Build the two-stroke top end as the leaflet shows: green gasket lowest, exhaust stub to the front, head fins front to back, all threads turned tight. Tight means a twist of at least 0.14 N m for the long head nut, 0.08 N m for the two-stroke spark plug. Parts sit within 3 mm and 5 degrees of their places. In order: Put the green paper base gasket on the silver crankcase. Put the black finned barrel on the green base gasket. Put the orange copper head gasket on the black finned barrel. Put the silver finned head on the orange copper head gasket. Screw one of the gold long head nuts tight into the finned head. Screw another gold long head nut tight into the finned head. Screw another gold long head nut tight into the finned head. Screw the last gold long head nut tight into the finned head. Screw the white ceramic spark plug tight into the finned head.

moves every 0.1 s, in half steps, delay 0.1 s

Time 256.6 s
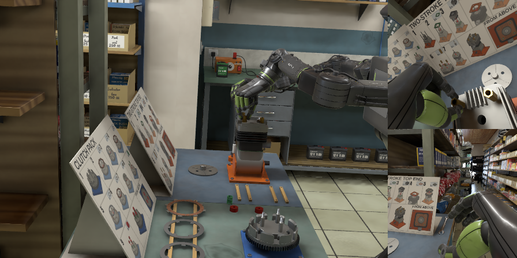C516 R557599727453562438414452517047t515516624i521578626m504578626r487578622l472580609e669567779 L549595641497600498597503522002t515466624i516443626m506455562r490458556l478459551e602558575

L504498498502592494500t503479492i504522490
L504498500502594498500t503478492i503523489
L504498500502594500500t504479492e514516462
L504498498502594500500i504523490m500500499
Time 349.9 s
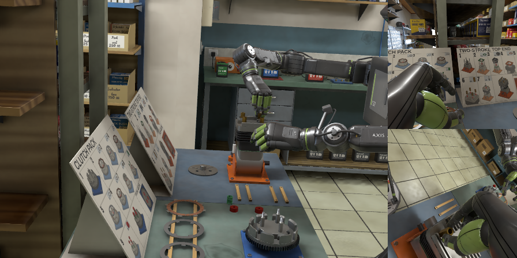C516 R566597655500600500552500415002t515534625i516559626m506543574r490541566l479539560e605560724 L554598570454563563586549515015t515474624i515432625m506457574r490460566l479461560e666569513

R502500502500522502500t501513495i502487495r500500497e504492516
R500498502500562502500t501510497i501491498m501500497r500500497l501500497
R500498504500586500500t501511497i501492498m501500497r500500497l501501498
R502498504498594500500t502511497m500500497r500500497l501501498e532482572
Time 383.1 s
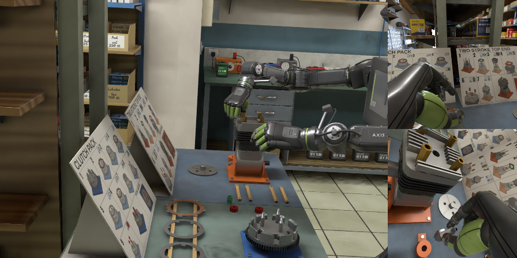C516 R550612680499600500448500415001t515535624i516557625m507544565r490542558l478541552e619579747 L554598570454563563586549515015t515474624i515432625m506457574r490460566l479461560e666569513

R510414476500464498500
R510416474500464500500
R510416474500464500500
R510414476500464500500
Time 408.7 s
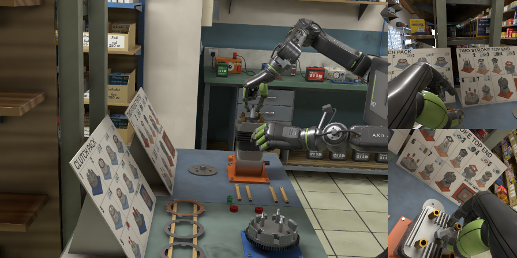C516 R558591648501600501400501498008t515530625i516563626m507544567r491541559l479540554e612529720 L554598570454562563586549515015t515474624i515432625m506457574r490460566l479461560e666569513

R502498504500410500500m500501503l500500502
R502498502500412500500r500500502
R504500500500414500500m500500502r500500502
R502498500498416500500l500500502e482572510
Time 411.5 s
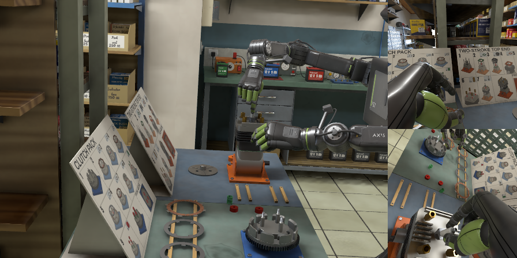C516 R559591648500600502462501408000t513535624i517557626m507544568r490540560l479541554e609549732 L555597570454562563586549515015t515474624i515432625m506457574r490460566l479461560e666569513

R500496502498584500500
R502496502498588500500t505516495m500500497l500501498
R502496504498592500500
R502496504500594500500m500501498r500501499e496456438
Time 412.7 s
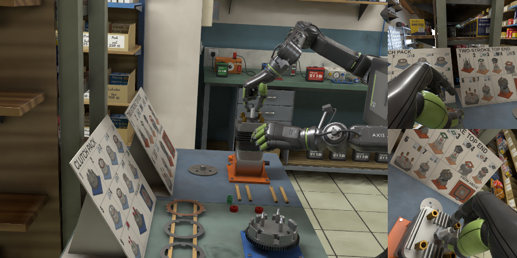C516 R558591648501600501400501507007t514531625i516562626m507543565r490540558l478541552e611530718 L554598570454563563586549515015t515474624i515432625m506457574r490460566l479461560e666569513

R504500504500410500500m500500503r500500505e506536560
R504498502500410500500m499500502l500500503
R502498500500414500500m499500502r500500503l500500502
R502498502498414500500i499500500m500500502
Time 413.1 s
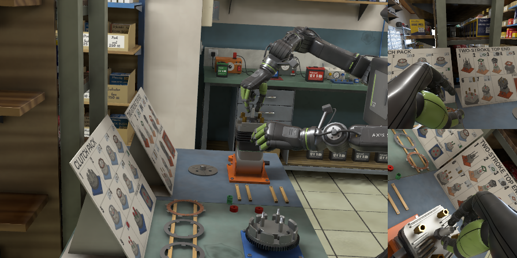C516 R559591648500600502416501446009t515529624i516564626m507543571r491540564l478539558e612537731 L554598571454563563586549515015t515474624i515432625m506457574r490460566l479461560e666570513

R502498502498414500500m500500502l501499501
R502500502500414500500
R504500502500412500500t500502500i500497500e476544464
R504498502500404500500t500505500i501494500m500501501
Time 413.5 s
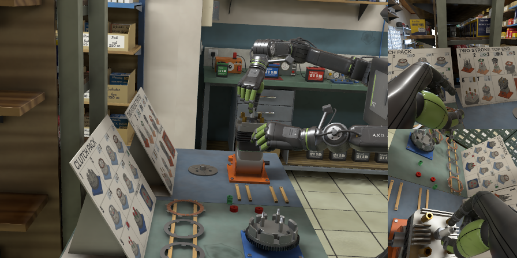C516 R558591648500600501464501407009t515530624i515564626m506543573r491540566l479539559e609549732 L554598570454563563586549515015t515474624i515432625m506457574r490460566l479461560e666569513

R504498502500396500500t500505500i501493500
R504500500500416500500t500505500i501493500
R504500500500454500500t500505500i500498500
R504498504500480502500t500505498i501495498
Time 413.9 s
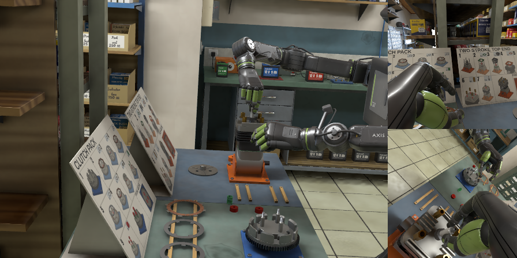C516 R558591648500600500531500405003t515533625i516558626m506544574r491540566l479539559e603555718 L554598570454563563586549515015t515474624i515432625m506457574r490460566l479461560e666569513

R504498504500490502500t500512496i501490496m500500497r499501498l500501498
R502500502502518500500t501516494i503484494r500500497e504492512
R502498502502558500500i503484494m500500497r500500497l501500497
R502498504500584502500t501516494m500500497r500500497l501500498
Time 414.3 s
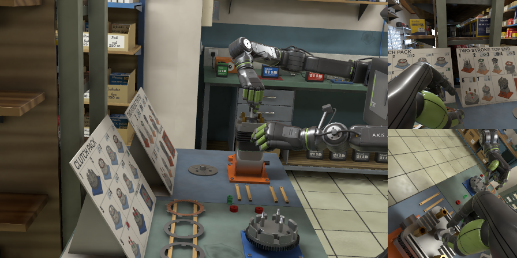C516 R559591648500600500534500406001t515535624i516557626m506544572r490540564l479540558e603555717 L554598570454563563586549515015t515474624i515432625m506457574r490460566l479461560e666569513

R500498504498592502500m500500497r500500497l501500498e524472568
R500498504498592500500t503514495i502487495m500500497r500500497l500500498
R500496504498588500500t504515495i502485494m500500497r500500497l500500498
R500496502500586502500m500500497l500500498
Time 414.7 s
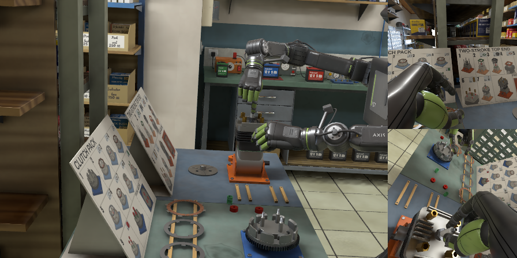C516 R559591648500600501471501404000t514535624i517557626m506544568r490540560l479539555e609549731 L555597570454562563586549515015t515474624i515432625m506457574r490460566l479461560e666569513

R500496502500586502500m500500497r500501498l500501498e516438496
R500496504498586502500m500500497l500501498
R502496504498590500500i502486495r499501498
R502496504498594500500t504514495m500501498r499501499l500501499e500448444
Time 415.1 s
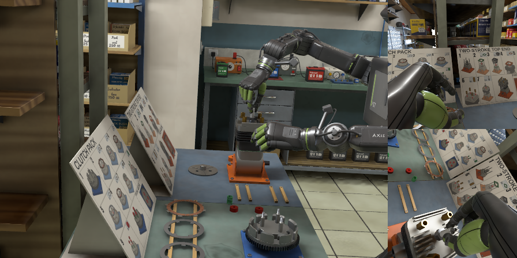C516 R559591648500600501420501440000t514535624i517556626m506544565r491540558l479540552e612537732 L555598570454562563586549515015t515474624i515432625m506457574r490460566l479461560e666569513

R502496504500594500500t503511497i501489496
R502496502500584500500t502506498i500494498
R502496502500552500500t500502500i500498500m500499501
R504496504500524500500t499499500i500502500l500499500
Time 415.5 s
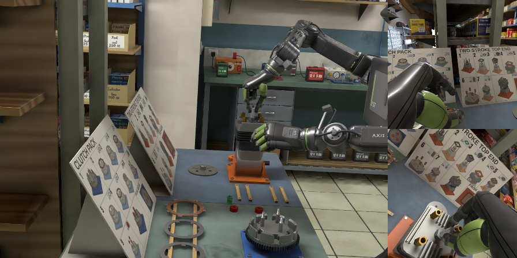C516 R558591648501600501400501495001t515535624i517557626m506545563r490541557l478541551e611529719 L554598570454562563586549515015t515474624i515432625m506457574r490460566l479461560e666569513

R504496504500512500500t500497500i500503500
R504498502500496500500t500495499i499506499m500500501r500499501l500499501
R502498502500460500500t501495500i499506499m500498503r500500503l501499504e504508530
R502500502500426500500t501498500i499504500m500499507r500499503l501499503
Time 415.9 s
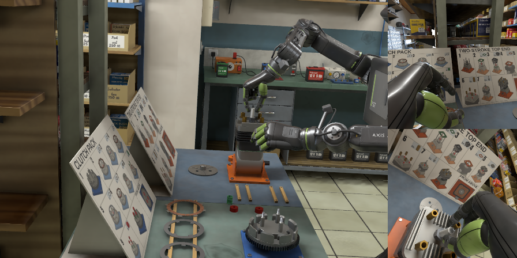C516 R558591648501600501401500512006t514531624i517561626m506544564r490541557l478540552e611528717 L554597570454563563586549515015t515474624i515432625m506457574r490460566l479461560e666569513

R502500504500412500500i499501500r500500506l501499505
R502498504500412500500m500500504e502540556
R502498502500412500500m500500502r500500504l500500503
R502498500498414500500m500500502l500500502
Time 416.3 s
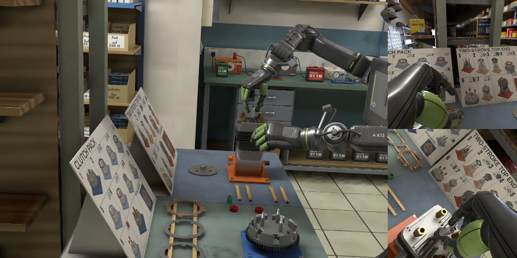C516 R559591649501600502411501455009t515529624i515565625m506543571r490540563l479539557e612534729 L554597571454563563586549515015t515474624i515432625m506457574r490460566l479461560e666569513

R502498500498414500500m500500502r500500502
R502498502500414500500
R504500502500412500500m500501502e478548476
R504500502500416500500
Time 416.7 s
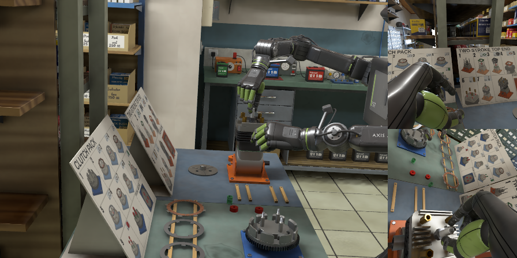C516 R558591648500600501455501411009t515529624i515564625m507542573r490540566l479539559e610546733 L554598570454563563586549515015t515474624i515432625m506457574r490460566l479461560e666569513

R504498502498448502500
R504498502498480500500
R504496504500496500500
hold
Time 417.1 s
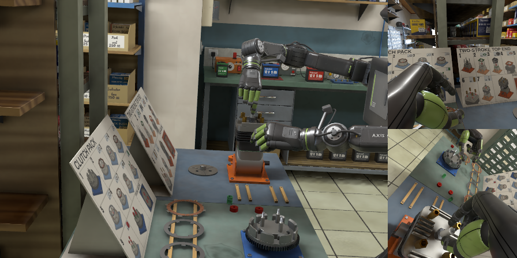C516 R559591648500600500493500400009t515529624i515564625m507543574r490540566l479539559e607552728 L554598570454563563586549515015t515474624i515432625m506457574r490460566l479461560e666569513

R502498502
hold
R502498502500488500500
R502498502500466500500
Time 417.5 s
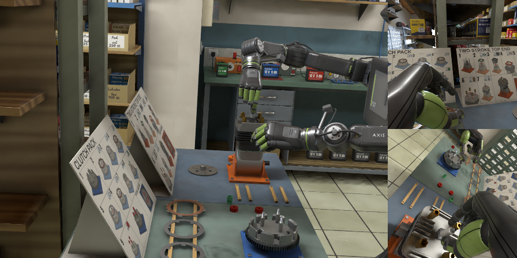C516 R559591648500600500494500400009t515529624i515564625m507543574r490540566l479539559e607552728 L554598570454563563586549515015t515474624i515432625m506457574r490460566l479461560e666569513

R502498502500450502500t500504500i500495500
R504500502500444500500
R504498502500454500500t500504500i501495500
R504498502500474500500t500504500i501495500
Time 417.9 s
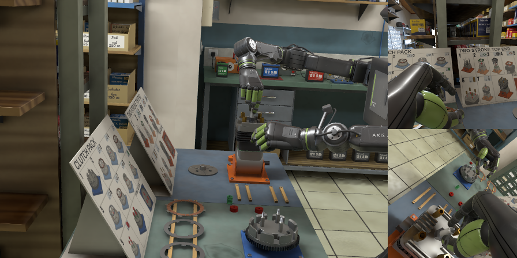C516 R559591648499600500526500403005t515532624i515561626m507543574r490540566l479539559e604555720 L554598570454563563586549515015t515474624i515432625m506457574r490460566l479461560e666569513

R504498502500488500500t500501500i501495500
R502498504500490500500t500499500i500496500
R502498502500514500500t500506498i500494498m500500499e502490508
R500500502500554500500t501512496i502489495m500500497r500500497l501501498
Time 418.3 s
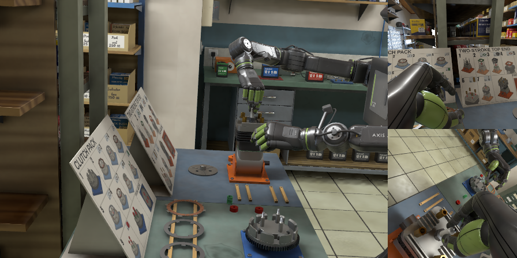C516 R559591648499600500538500408002t515533625i516558626m507543574r490540566l479539559e603555715 L554598570454563563586549515015t515474624i515432625m506457574r490460566l479461560e666569513

R500498506500584500500t502518495i503486494
R502496506500592502500t502516495m500500497r500500497l501500497
R502496504498592502500i502485494m500500497r500500497l500500498e526458554
R502496502498588502500m500500497l500500498e526440534
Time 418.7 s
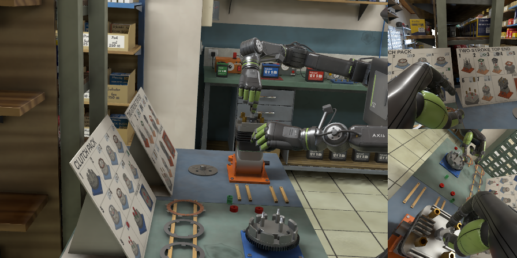C516 R559591648500600501489501401000t514536624i517557626m507544571r490540563l479539557e607551729 L554597570454563563586549515015t515474624i515432625m506457574r490460566l479461560e666570513

R502496502498586502500m500500497r500500497l500500498e524428512
R500496502498584500500
R502496502498582500500t504514495m500500497r500501497l500501498
R502496502500584500500e510438460
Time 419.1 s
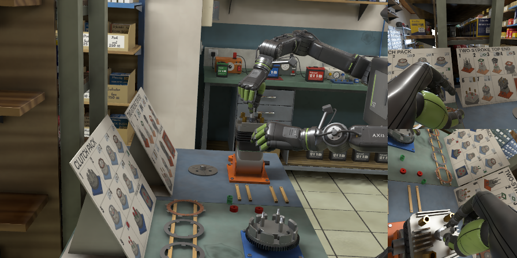C516 R559592648500600501432501427000t514535624i517557625m507544567r490540560l479539554e612538732 L555598570454562563586549515015t515474624i515432625m506457574r490460566l479461560e666569513

R502496502500588500500m500500497r500501498l500501498
R502496502498592500500
R504494502498590502500t503511496i502488495r500501499e496464424
R504494502500562502500t501504499i500495499m500500501
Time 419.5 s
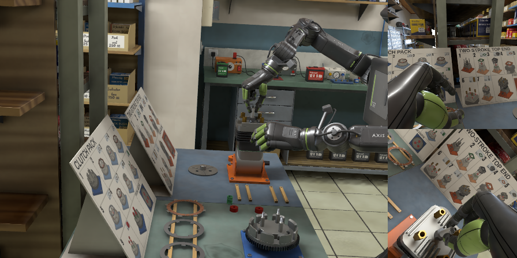C516 R558592648501600501402501482000t514535624i516557625m507544564r490541557l478541552e613527722 L554598570454562563586549515015t515474624i515432625m506457574r490460566l479461560e666569513

R502496502500530500500t500499500i500501500r500500501l500500501
R504496502500514500500t501497500i500503500r500499501
Rt501496500i500504500
R502498502500472500500
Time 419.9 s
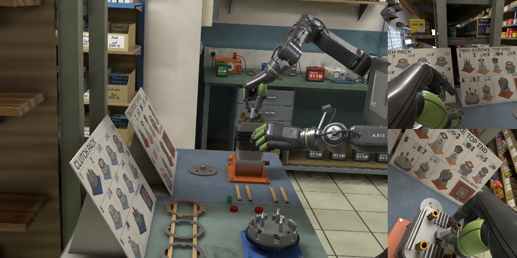C516 R558591648500600501401500513003t514533624i516559626m507544565r490541558l478541553e613524715 L554598570454563563586549515015t515474624i515432625m506457574r490460566l479461560e666569513

R502498502500434498500t500499500i499503500m500500501
R502500504500414498500m500500504r500500503l501498503e504530568
R502500504500410500500t500499500i499502500m500500505r500500504
R502498502500414500500l501498503
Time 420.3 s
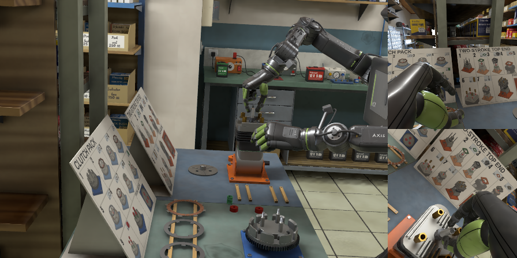C516 R559591648501600501401501483007t515530624i516562626m507544566r490541558l478541553e613527724 L554598570454562563586549515015t515474624i515432625m506457574r490460566l479461560e666569513

R502498502500418500500m499501503r500500502l500500502
R502498500498418500500m499500502r500500502l500500502e482576526
R502498502498414500500m500500502r500500502e474600512
R502500504500414500500m500500502r500500502l500500502
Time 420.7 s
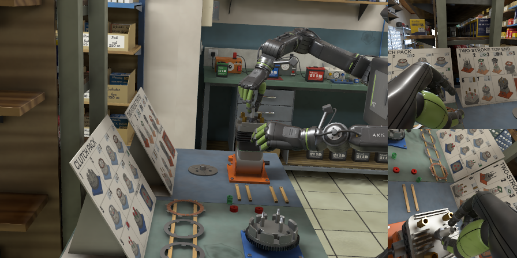C516 R559591648500600501436501423009t515530624i515564626m506544571r490541563l479539557e612539732 L554598570454562563586549515015t515474624i515432625m506457574r490460566l479461560e666569513

R504502504500412500500i500498500m500500503r500499503
R504498502500404502500t501504501i501494500m500500502
R504498502500396502500i501494500
R504498500500416500500t500505500i500494500
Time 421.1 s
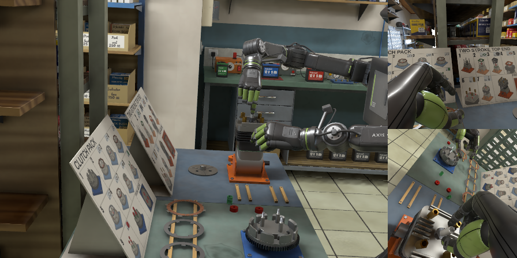C516 R558591648500600501497501400007t515530624i516562626m506544574r490540566l478539559e606554727 L554598570454563563586549515015t515474624i515432625m506457574r490460566l479461560e666569513

R504500500500452500500t500506499i500499499
R504498504500480500500t500504499i500496499
R504498504500490500500t500511497i501491497m500500498r500501498l501501499
R502498502502518500500t501515495i503484495m500500497r500500497l501501497e504492512
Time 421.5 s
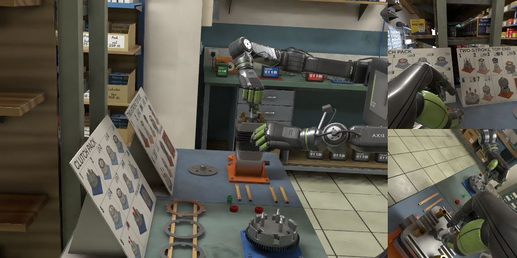C516 R559591648500600499538500408002t515534625i516558626m506544574r490540566l478539559e603557716 L554598570454563563586549515015t515474624i515432625m506457574r490460566l479461560e666569513

R500498502502558502500t501514495i502486494m500500497
R502498504500586502500t500509497i501492497m500500497r500500497l500500498
R500498504498594502500m500500497r500500497l500500498e526474572
R500498504498592500500t502509497i502491497m500500497r500500497l500500498
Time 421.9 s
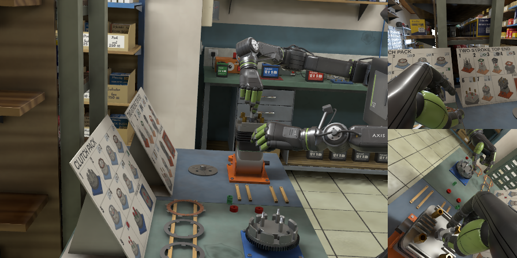C516 R559591648499600501504501400001t514535624i516557625m506544571r491540563l479540556e606555725 L555598570454562563586549515015t515474624i515432625m506457574r490460566l479461560e666569513

R500496504498588500500t503511497i502489496m500500497r500500497l501501498
R500496502498586502500t503513496i502486495m500500497r500500497l500501498e518444514
R500496502500586502500t503514495i502485494m500500497l500501498
R502496504500586502500t503516495i502485494m500500497r499501498l500501498
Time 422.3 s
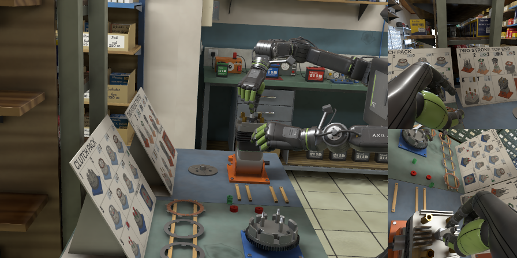C516 R559592648500600501442501418001t514535624i516557625m507544567r491540559l479540553e610545733 L554598570454563563586549515015t515474624i515432625m506457574r490460566l479461560e666569513

R502496504498590500500m500500497
R502496504498592500500m500501498l500501499e498452446
R502496504500594500500t503514495r500501499
R502496504500584500500t502508497i501491497
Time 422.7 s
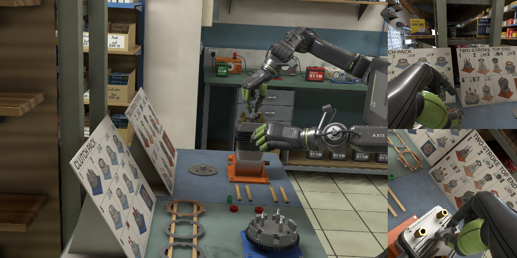C516 R558592648501600500405501470000t514535624i516557625m507545563r490541557l478542551e611534727 L554598570454563563586549515015t515474624i515432625m506457574r490460566l479461560e666569513

R504496502500552502500t500502499i500498499m500499500
R504496502500524500500t500499500i500502500m500499501r500499501l500499500
R504496504500512500500t500497500i499504500
R504496504500496500500t500495500i499505500m500500501l500499501
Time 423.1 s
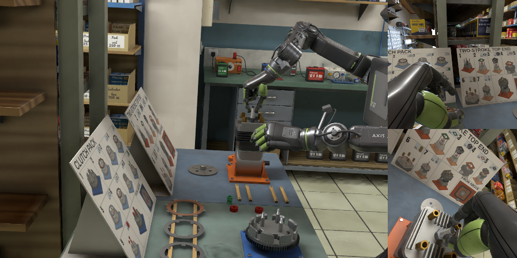C516 R558592648500600501401500512002t514534624i516558625m507544563r490541557l478542551e610530717 L554598570454563563586549515015t515474624i515432625m506457574r490460566l479461560e666569513

R502498502500460500500t500496500i499505500m500500502r500500504l500500503e504506530
R502500500500428500500t501498500i500503500m500499507r500499504l501499503
R502500502500412500500t501500500i500501500r500500506l501498505
R502500504500410500500m500500504l501499504
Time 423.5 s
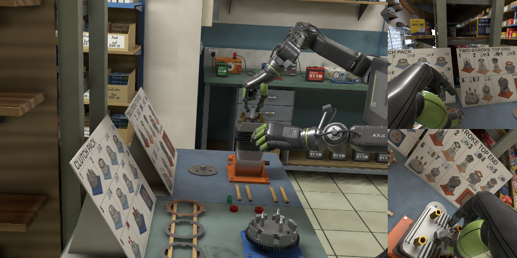C516 R558591648500600501401500487009t514529624i515564625m507544567r490540561l478541554e611532723 L554598570454562563586549515015t515474624i515432625m506457574r490460566l479461560e666569513

R502498504500412500500m500500502r500501503l500499504e502542544
R502498500500414500500m499500502r500500502l500500502
R502498500498414500500m499500502
R502498502498414500500m500500502l500500501
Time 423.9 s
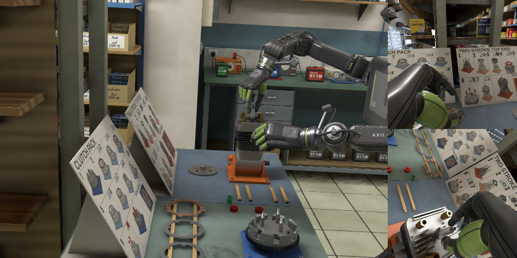C516 R559591648500600502429501429009t515530624i515564625m507543572r490540565l479539559e611541733 L554597571454563563586549515015t515474624i515432625m506457574r490460566l479461560e666569513

R502498504500412500500
R504498502500416500500e476540460
R504500500498446500500
hold
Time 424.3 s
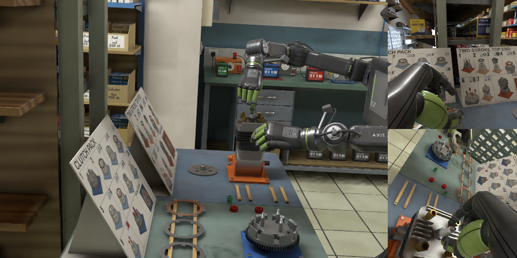C516 R558591648500600501485501401009t515530624i515564625m507543573r490540566l478539560e607552729 L554598570454563563586549515015t515474624i515432625m506457574r490460566l479461560e666569513

hold
hold
hold
R502498504502476500500
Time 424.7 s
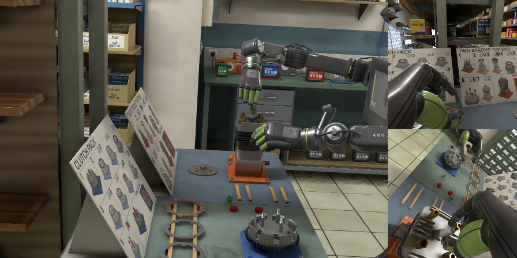C516 R559591648500600500493500400009t515530624i515564625m507543574r490540566l478539560e607553728 L555597570454563563586549515015t515474624i515432625m506457574r490460566l479461560e666569513

R504498504502454500500t500504500i500495500
R504498502500444500500
R504496502500446500500t500504500i500494500
R504498502500462500500t500504500i501494500
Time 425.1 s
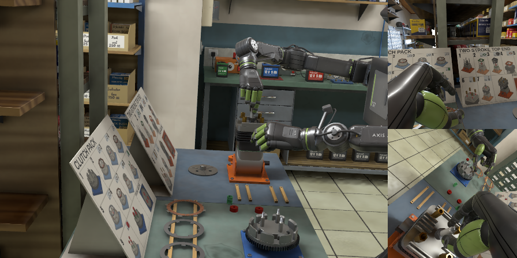C516 R559591648500600500515500401005t515532624i515561626m507543574r490540566l478539560e604555722 L554598570454563563586549515015t515474624i515432625m506457574r490460566l479461560e666569513

R504498502500482500500t500504500i501494500
R504498504500490502500t501503499i501496499
R502498504500498502500t501509497i502491496m500500498r500501498l501500498e500490496
R502500504502534500500t502515494i503485493m500500497r500500497
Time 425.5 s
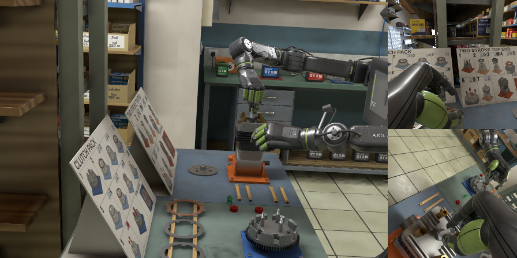C516 R559591648499600500538500407001t515534625i516557627m507543574r490540566l478539560e603556716 L554598570454562563586549515015t515474624i515432625m506457574r490460566l479461560e666569513

R500498504500572500500t501510497i502489496m500500497r500500497l501500497
R502496504498590500500t501508498i501491497m500500497r500500497
R502496504498594500500t502509497i501490496m500500497r500500497l501500497e526468562
R500496504498590502500t503511496i501488495m500500497r500500497
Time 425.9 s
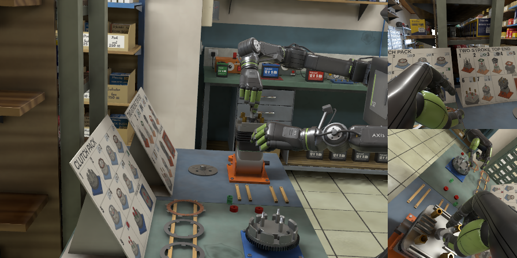C516 R559591648500600501498501400000t514535624i517557626m507543570r490540562l479539557e606553727 L554598570454563563586549515015t515474624i515432625m506457574r490460566l479461560e666569513

R500496504498588502500t504513496i502485494m500500497r500500497l500500498
R500496504498586500500t504513496i502484494m500500497r500501497l500500498e518440506
R500496504500586500500m500500497l500501498
R500496504500588502500i501485494r499501498
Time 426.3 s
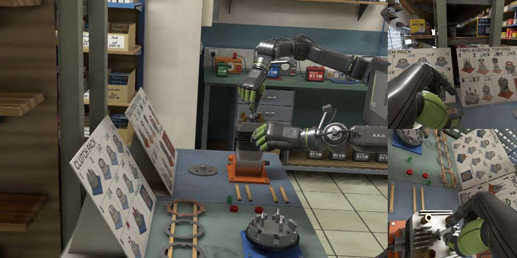C516 R559592648501600501438501422000t514536624i518557625m507543566r491540559l479539554e611543733 L554598570454562563586549515015t515474624i515432625m506457574r490460566l479461560e666569513

R502496504500592502500m500501498l500501499
R502496504500594502500e498454440
R502496504500594500500t504511496i501487495r500501499
R502494504500572500500t502505498i500494498
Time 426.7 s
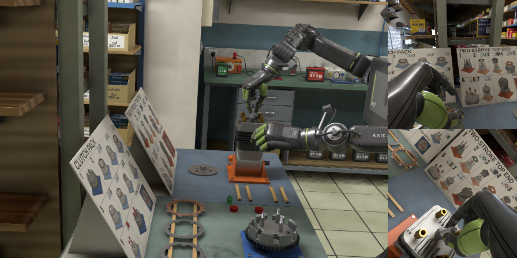C516 R559592648501600501403501477000t514536624i517557625m507544563r490541557l479540552e612532725 L554598570454562563586549515015t515474624i515432625m506457574r490460566l479461560e666569513

R502494504500538500500t499500500i500501500m500499501r500500501
R504496504500516500500t499498500i500503500r500499501
R504496506500510500500t500497500i500504500e500492486
R504498504500484500500t500497500i500503500e502498508
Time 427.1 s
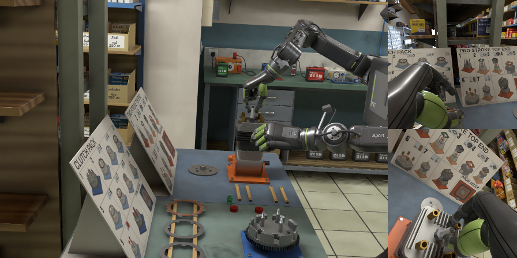C516 R558591648501600501401501512003t514534624i517559626m507543564r490541557l479540552e611529717 L554598570454563563586549515015t515474624i515432625m506457574r490460566l479461560e666569513

R502498500500444500500t500498500i500503500l500500501
R502500500500418500500i499502500m500500505r500500502
R502500502500410500500t501499500m500500506r500501505l500499505e504536562
R502498502498410500500i499501500m500500503r500499505
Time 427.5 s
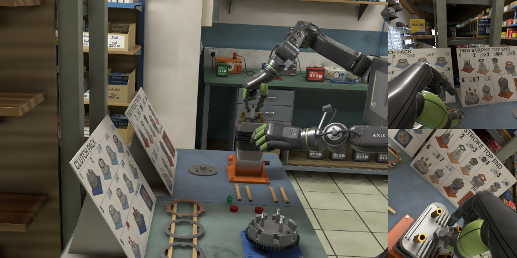C516 R559591648501600501401501488007t514531624i517562626m507543564r490541558l478540552e612531724 L554598570454562563586549515015t515474624i515432625m506457574r490460566l479461560e666569513

R502496502498414500500m500500502r500499504l500500502
R502498502500414500500i499500500m500500502r500499503l500500502
R504498500500414500500e484570508
R504500502498414500500m500500502r500500502
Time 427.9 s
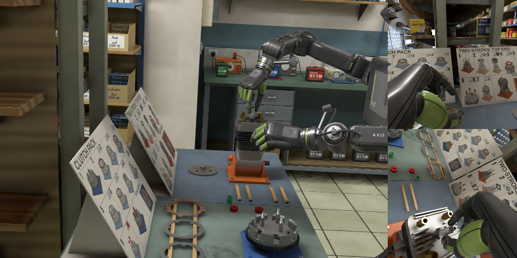C516 R559591649500600502434502425008t515531624i516564626m507543570r490540564l478540557e611541733 L554598571454563563586549515015t515474624i515432625m506457574r490460566l479461560e666569513

R502500504498412500500m499500502l501500501
R502498502500406500500t500504501i501494500m499501503l501500501
R504500502500398500500
R506500500500410502500t500504500i501494500l500500501
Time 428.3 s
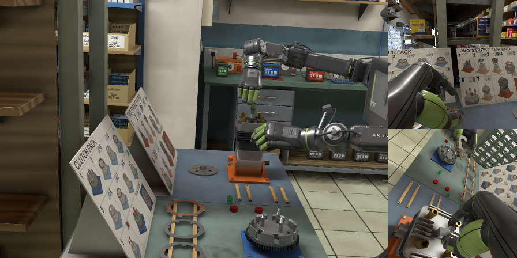C516 R559591649500600501494501400007t515531624i515562626m506543573r490540566l479539559e606554728 L554598570454563563586549515015t515474624i515432625m506457574r490460566l479461560e666569513

R504498500500446502500t500506500i500499500
R504498504500476500500t500503499i500497499
R504498504500488500500t500509497i501491497m500500499r500501499l500500499
R502498502500510500500t501514495i502485495m500500497r500500497l500500497e504492508
